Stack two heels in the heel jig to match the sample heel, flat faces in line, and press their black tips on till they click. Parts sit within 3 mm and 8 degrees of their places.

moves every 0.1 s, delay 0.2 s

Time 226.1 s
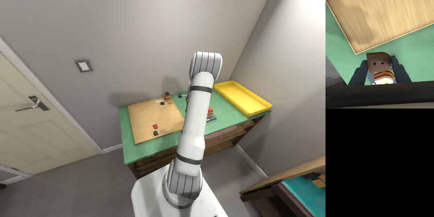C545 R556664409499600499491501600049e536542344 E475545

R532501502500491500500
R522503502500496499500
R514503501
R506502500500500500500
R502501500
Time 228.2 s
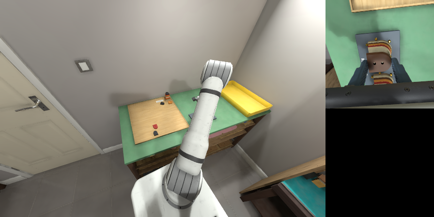C545 R580670412500600500467500594049e550551347 E475545

hold
R500509500
R500518500
R500516500
R500507500
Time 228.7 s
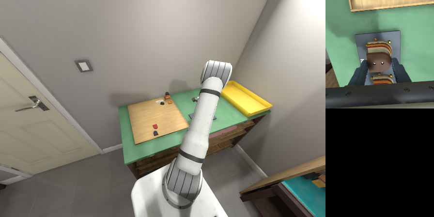C545 R580672412500600500467500594049e551552349 E475545

R500501499
hold
R500500500
hold
R500500500500500500512
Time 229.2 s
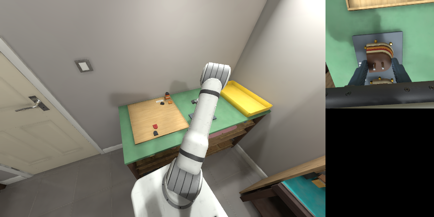C545 R580676412500600500467500594049e551554350 E475545

hold
hold
hold
hold
hold
R500499500
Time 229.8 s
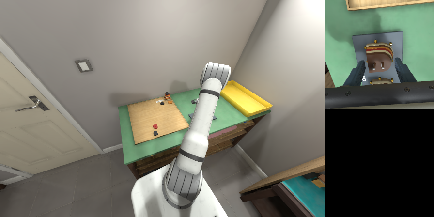C545 R580676412500600500467500594061e551554350 E475545

R500493500
R499486500
R497479502500501500500
R493476506500502500497
R487480512500506500500
R481488517500511500500
